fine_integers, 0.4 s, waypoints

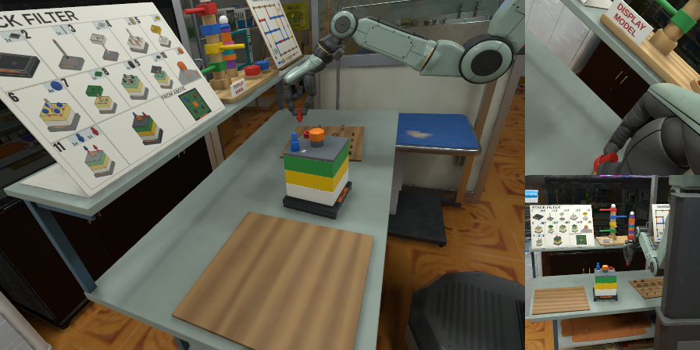R 704 123 201, 4 0 -100, 95 32 4, 1, tips 19 42 148, 22 69 150, 8 54 76, -14 51 67. Base. Camera 316 914 494, 50 -70 -50, -85 -52 -12
70424,12261,20142,18183,25244,402,90,1934,4179,14818,2155,6924,14984,792,5435,7598,-1358,5136,6737,0,0,0

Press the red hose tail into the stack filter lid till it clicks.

62862,23494,28736,17603,25610,661,0,2044,5133,14536,2303,6113,14728,785,5346,7646,-1355,5097,6758,-3,-1,1
